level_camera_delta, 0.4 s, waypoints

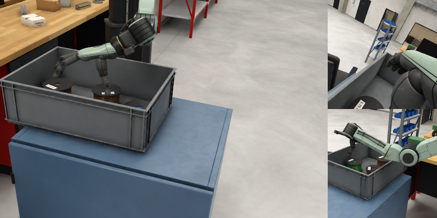R -223 517 1045, -28 94 -20, -96 -27 9, 115, tips 20 -30 137, 27 141 138, 5 142 139, -16 143 134. Camera 1677, 4 49 87, 100 -8 0

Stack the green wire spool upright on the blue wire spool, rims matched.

R507554492506497498500t500500500i500500501m500500501r500500500
